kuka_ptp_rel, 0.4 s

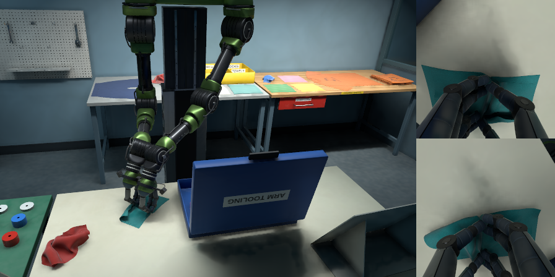R joints 8 -13 98 -24 -52 -138, 427 -300 20, 1 4 -100, -76 65 1, 0, tips 0 -8 144, 12 3 146, -12 2 146. L joints -50 33 38 -11 -32 -164, 488 -244 20, -1 1 -100, 76 -65 -1, 0, tips 0 9 145, 12 -2 145, -12 -3 146. Torso joints 743. Base. Camera 1542 -256 864, -87 21 -44, 22 98 3

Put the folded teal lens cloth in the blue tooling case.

R: PTP_REL {A1 -0.10, A2 -0.88, A3 4.99, A4 0.81, A5 -3.35, A6 -1.62}
L: PTP_REL {A1 -0.06, A2 -3.37, A3 10.19, A4 0.90, A5 -6.27, A6 -1.00}
L: GRIP(0.5)
